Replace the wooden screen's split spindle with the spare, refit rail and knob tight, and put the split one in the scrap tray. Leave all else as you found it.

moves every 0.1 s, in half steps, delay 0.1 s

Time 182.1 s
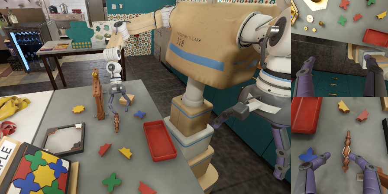C534 R465632412513587452403501474046t500468646i500531646e463543494 L554570304500600500453500588126t500575646i500426647e606480314

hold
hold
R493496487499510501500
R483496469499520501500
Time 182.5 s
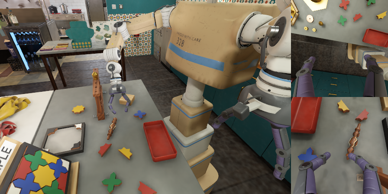C534 R464632412513587452403500474046t500468646i500531646e463544494 L554570304500600500453500588126t500575646i500426647e606480314

R476496451500528500500e508520460
R470498442500534500500e514532455
R470506442499536501500e521544453
R473516448500532503500e527548453
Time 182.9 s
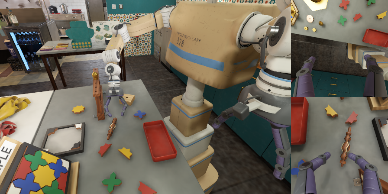C534 R459632403504587450400501492046t500468646i500531646e464547487 L554570304500600500453500588126t500575646i500426647e606480314

R484532470500520503500e528550463
R494548492e528552480
R499548501499502501500e525546489
R501538504
